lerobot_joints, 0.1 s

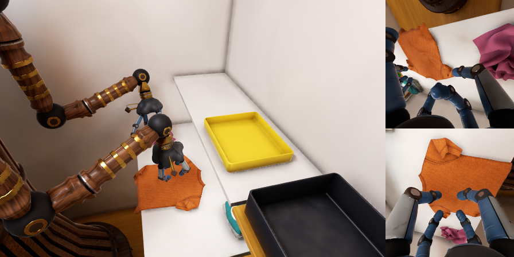R joints 20 2 -42 106 6 -94 -109, 559 -28 916, 18 16 -97, -67 74 0, 58, tips 0 -41 179, 38 0 179, 0 37 179, -37 0 179. L joints 7 0 6 108 26 -105 -67, 546 229 935, 10 -42 -90, -46 78 -41, 43, tips 0 21 176, 139 0 161, 0 -42 179, 26 0 113. Torso joints 578. Camera 395 -660 1615, 30 75 -59, 94 -35 3
{"right_j1.pos": 19.5, "right_j2.pos": 1.8, "right_j3.pos": -41.9, "right_j4.pos": 105.9, "right_j5.pos": 5.7, "right_j6.pos": -94.0, "right_j7.pos": -108.6, "right_grip.pos": 30, "right_thumb_x.pos": 0.0, "right_thumb_y.pos": -40.8, "right_thumb_z.pos": 178.8, "right_index_x.pos": 38.4, "right_index_y.pos": -0.4, "right_index_z.pos": 179.3, "right_middle_x.pos": 0.4, "right_middle_y.pos": 37.2, "right_middle_z.pos": 179.1, "right_ring_x.pos": -37.4, "right_ring_y.pos": 0.0, "right_ring_z.pos": 178.9, "left_j1.pos": 7.4, "left_j2.pos": -0.1, "left_j3.pos": 6.1, "left_j4.pos": 107.5, "left_j5.pos": 26.3, "left_j6.pos": -105.5, "left_j7.pos": -66.8, "left_grip.pos": 22, "left_thumb_x.pos": 0.0, "left_thumb_y.pos": 21.1, "left_thumb_z.pos": 176.2, "left_index_x.pos": 139.4, "left_index_y.pos": 0.0, "left_index_z.pos": 160.8, "left_middle_x.pos": -0.1, "left_middle_y.pos": -41.8, "left_middle_z.pos": 179.0, "left_ring_x.pos": 25.9, "left_ring_y.pos": 0.0, "left_ring_z.pos": 113.4, "t1.pos": 577.7}

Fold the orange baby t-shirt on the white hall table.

{"right_j1.pos": 19.4, "right_j2.pos": 1.8, "right_j3.pos": -42.0, "right_j4.pos": 105.8, "right_j5.pos": 5.6, "right_j6.pos": -94.0, "right_j7.pos": -108.4, "right_grip.pos": 22, "right_thumb_x.pos": 0.0, "right_thumb_y.pos": -34.7, "right_thumb_z.pos": 175.8, "right_index_x.pos": 24.4, "right_index_y.pos": -0.4, "right_index_z.pos": 174.3, "right_middle_x.pos": 0.4, "right_middle_y.pos": 25.2, "right_middle_z.pos": 174.1, "right_ring_x.pos": -25.4, "right_ring_y.pos": 0.0, "right_ring_z.pos": 174.9, "left_j1.pos": 7.4, "left_j2.pos": -0.1, "left_j3.pos": 6.1, "left_j4.pos": 107.6, "left_j5.pos": 26.3, "left_j6.pos": -105.5, "left_j7.pos": -66.8, "left_grip.pos": 22, "left_thumb_x.pos": 0.0, "left_thumb_y.pos": 21.2, "left_thumb_z.pos": 177.0, "left_index_x.pos": 139.9, "left_index_y.pos": 0.0, "left_index_z.pos": 160.0, "left_middle_x.pos": -0.1, "left_middle_y.pos": -41.9, "left_middle_z.pos": 178.9, "left_ring_x.pos": 25.3, "left_ring_y.pos": 0.0, "left_ring_z.pos": 113.4, "t1.pos": 577.7}
